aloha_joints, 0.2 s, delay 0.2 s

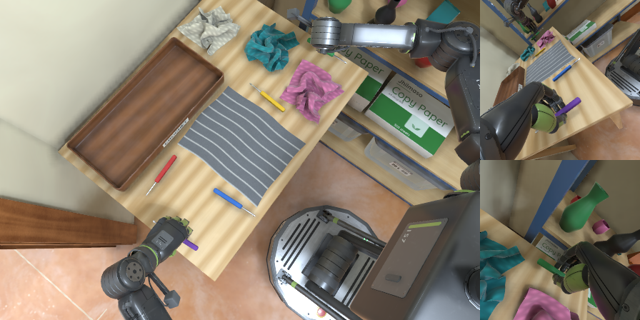R joints 78 56 -84 86 -129 103 -63, 511 -447 60, 1 0 -100, 0 -100 0, 10, tips 16 37 123, 21 61 125, 4 62 124, -12 61 122, -28 61 109. L joints 58 48 -49 79 100 -86 -66, 502 253 60, 0 0 -100, -1 100 0, 9, tips 16 -38 123, 21 -63 125, 4 -62 125, -12 -61 122, -28 -60 109. Torso joints 380. Base. Camera 375 176 933, 14 -21 -97, -81 -59 1
[1.013, 0.832, -0.855, 1.371, 1.746, -1.506, -1.161, 0.09, 0.016, -0.038, 0.123, 0.021, -0.063, 0.125, 0.004, -0.062, 0.125, -0.012, -0.061, 0.122, -0.028, -0.060, 0.109, 1.361, 0.979, -1.462, 1.504, -2.254, 1.806, -1.097, 0.10, 0.016, 0.037, 0.123, 0.021, 0.061, 0.125, 0.004, 0.062, 0.124, -0.012, 0.061, 0.122, -0.028, 0.061, 0.109, 0.380, 0.000, 0.000, 0.000]

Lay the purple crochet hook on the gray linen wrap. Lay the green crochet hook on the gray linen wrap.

[1.013, 0.855, -0.862, 1.554, 1.658, -1.364, -0.793, 0.00, 0.016, -0.045, 0.121, 0.021, -0.058, 0.124, 0.004, -0.061, 0.125, -0.012, -0.060, 0.121, -0.027, -0.059, 0.109, 1.432, 1.008, -1.445, 1.619, -2.244, 1.836, -1.210, 0.00, 0.016, 0.043, 0.121, 0.021, 0.056, 0.123, 0.004, 0.062, 0.124, -0.012, 0.060, 0.122, -0.028, 0.060, 0.109, 0.380, 0.000, 0.000, 0.000]
